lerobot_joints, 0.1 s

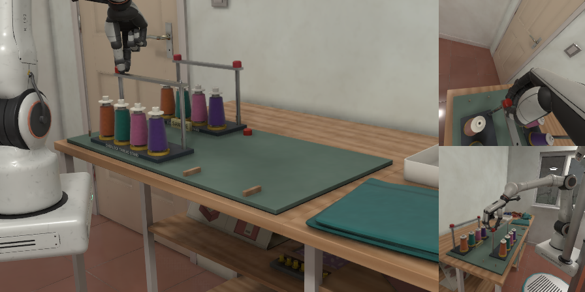R joints -63 4 103 5 46 -40, 274 550 222, 0 -1 -100, 16 99 -1, 14, tips 18 49 176, 33 88 178, 9 81 176, -14 60 80, -31 60 72. Torso joints 424. Base. Camera 281 -1173 466, 15 95 -28, 99 -16 -3
{"j1.pos": -62.7, "j2.pos": 3.8, "j3.pos": 102.8, "j4.pos": 5.3, "j5.pos": 45.8, "j6.pos": -40.1, "grip.pos": 10, "thumb_x.pos": 18.5, "thumb_y.pos": 49.4, "thumb_z.pos": 175.7, "index_x.pos": 33.4, "index_y.pos": 88.0, "index_z.pos": 178.5, "middle_x.pos": 9.0, "middle_y.pos": 81.5, "middle_z.pos": 176.2, "ring_x.pos": -14.5, "ring_y.pos": 60.4, "ring_z.pos": 79.7, "little_x.pos": -31.2, "little_y.pos": 59.6, "little_z.pos": 72.4, "t1.pos": 424.4, "forward.pos": 0.0, "left.pos": 0.0, "turn_left.pos": 0.0}

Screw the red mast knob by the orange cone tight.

{"j1.pos": -66.4, "j2.pos": 2.1, "j3.pos": 104.7, "j4.pos": -7.8, "j5.pos": 42.6, "j6.pos": -15.9, "grip.pos": 0, "thumb_x.pos": 28.5, "thumb_y.pos": 60.4, "thumb_z.pos": 172.7, "index_x.pos": 32.4, "index_y.pos": 78.0, "index_z.pos": 175.5, "middle_x.pos": 9.0, "middle_y.pos": 80.5, "middle_z.pos": 175.2, "ring_x.pos": -14.9, "ring_y.pos": 61.0, "ring_z.pos": 79.1, "little_x.pos": -30.7, "little_y.pos": 59.7, "little_z.pos": 72.3, "t1.pos": 424.4, "forward.pos": -0.1, "left.pos": 0.1, "turn_left.pos": 0.0}
